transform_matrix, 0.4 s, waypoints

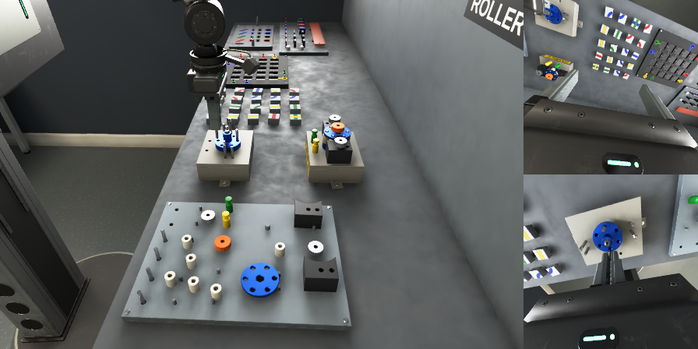R 491 -3 92, 0 0 -100, -9 -100 0, 4. L 590 231 331, 0 0 -100, 0 100 0, 110. Base. Camera 573 -646 449, 2 79 -62, 100 -3 -2
right matrix: 0.996 -0.088 -0.005 0.491 -0.088 -0.996 -0.001 -0.003 -0.005 0.001 -1.000 0.092; gripper: 0.004
left matrix: -1.000 0.000 -0.001 0.590 0.000 1.000 -0.001 0.231 0.001 -0.001 -1.000 0.331; gripper: 0.110
base: 0.000 0.000 0.000

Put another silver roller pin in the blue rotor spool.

right matrix: 0.996 -0.087 -0.001 0.492 -0.087 -0.996 0.003 -0.003 -0.001 -0.003 -1.000 0.090; gripper: 0.000
left matrix: -1.000 0.000 -0.001 0.590 0.000 1.000 0.000 0.229 0.001 0.000 -1.000 0.332
